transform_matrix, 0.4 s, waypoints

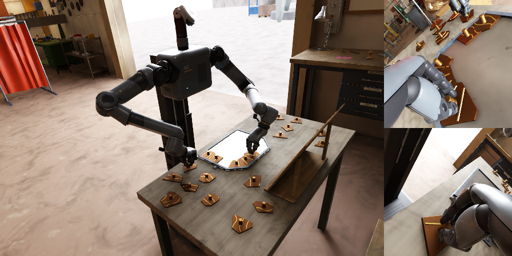R 257 -240 26, -2 8 -100, -25 97 8, 5, tips 17 34 123, 24 57 125, 6 53 124, -13 40 64. L 457 54 34, -3 -7 -100, 8 99 -7, 7, tips 16 -32 124, 24 -55 126, 6 -56 124, -14 -43 56. Base. Camera 1073 -907 802, -66 58 -47, 70 71 -10
right matrix: -0.969 -0.246 -0.022 0.257 -0.247 0.966 0.076 -0.240 0.002 0.079 -0.997 0.026; gripper: 0.005; thumb: 0.017 0.034 0.123; index: 0.024 0.057 0.125; middle: 0.006 0.053 0.124; ring: -0.013 0.040 0.064
left matrix: -0.996 0.079 -0.034 0.457 0.081 0.994 -0.070 0.054 0.029 -0.073 -0.997 0.034; gripper: 0.007; thumb: 0.016 -0.032 0.124; index: 0.024 -0.055 0.126; middle: 0.006 -0.056 0.124; ring: -0.014 -0.043 0.056
base: 0.000 0.000 0.000

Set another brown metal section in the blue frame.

right matrix: -0.969 -0.246 -0.022 0.261 -0.247 0.966 0.076 -0.236 0.002 0.079 -0.997 0.046; gripper: 0.000; thumb: 0.018 0.045 0.119; index: 0.023 0.050 0.122; middle: 0.006 0.049 0.122; ring: -0.013 0.040 0.059
left matrix: -0.996 0.078 -0.035 0.457 0.080 0.994 -0.070 0.054 0.029 -0.072 -0.997 0.038; gripper: 0.022; thumb: 0.017 -0.025 0.123; index: 0.025 -0.066 0.125; middle: 0.006 -0.064 0.124; ring: -0.014 -0.042 0.060
